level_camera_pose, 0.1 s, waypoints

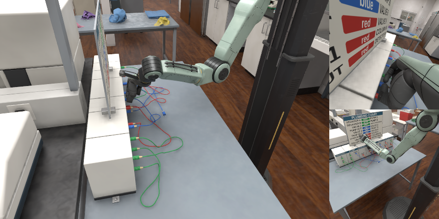R -165 565 864, -35 93 -6, -17 0 98, 0, tips 23 44 126, 25 68 128, 8 52 84, -13 49 75. Base. Camera 680, 0 58 81, 100 0 0
R459641466465593494483500598000t500500500i500500500m500500500r500500500 B500500500

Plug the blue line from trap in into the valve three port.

R461639466465593494483500599000t500494504i498506504m500499505r500499505 B501500500
